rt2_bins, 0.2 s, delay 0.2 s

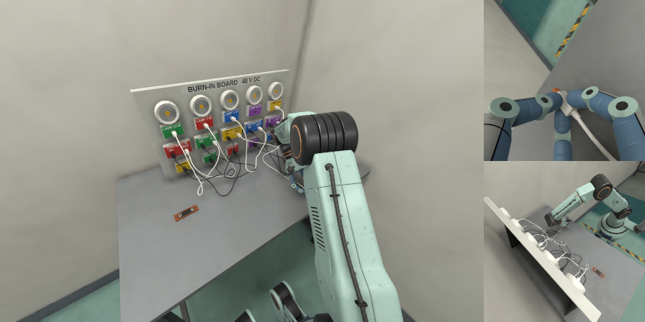R 312 -299 834, -71 -6 -70, 70 6 -72, 8, tips 0 -11 144, 12 5 144, -11 4 144. Base. Head -31 39. Camera 74 165 1344, 66 -41 -63, -52 -85 0

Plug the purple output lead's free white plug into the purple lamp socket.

0 129 128 138 124 122 128 255 128 128 128 128 128 128 128 128 128 128 128 128 128 128
